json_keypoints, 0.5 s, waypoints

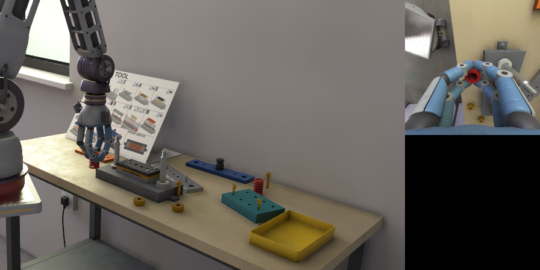R 577 143 885, 0 0 -100, 91 41 1, 0, tips 19 -5 147, 18 8 147, -18 7 148, -18 -7 147. Camera 214 -1160 1308, 46 85 -25, 89 -46 8
{"arm": {"points": [576.2, 143.0, 1005.2, 567.5, 139.3, 885.1, 585.8, 147.5, 885.2], "thumb": [19.3, -4.9, 147.2], "index": [18.4, 8.5, 147.0], "middle": [-18.4, 6.5, 147.5], "ring": [-18.4, -7.1, 147.2]}}

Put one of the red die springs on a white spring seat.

{"arm": {"points": [628.1, 164.9, 1095.0, 619.1, 160.3, 975.0, 637.4, 168.4, 975.0], "thumb": [18.6, 0.8, 144.9], "index": [18.4, 0.2, 143.7], "middle": [-18.4, -3.5, 143.3], "ring": [-18.4, 1.3, 143.8]}}
